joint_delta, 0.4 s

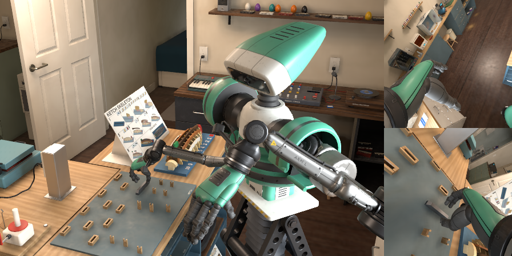R joints -20 5 44 110 -2 -63 5, 224 -581 56, -21 -18 -96, 69 -73 -1, 36, tips 15 21 124, 23 73 125, 6 72 125, -10 40 66, -21 39 60. L joints 48 88 -13 128 83 -94 46, 370 335 486, -1 0 -100, -99 -16 1, 96, tips 15 12 123, 21 -106 124, 4 -106 125, -12 -107 122, -28 -104 102. Torso joints 444. Base. Camera 740 1032 1074, -39 -82 -42, -90 43 -1

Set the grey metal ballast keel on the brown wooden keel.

R474528476490510510543501t500500500i500500500m500500500r500500500l500500500 L501498500500499498500500 B500500500
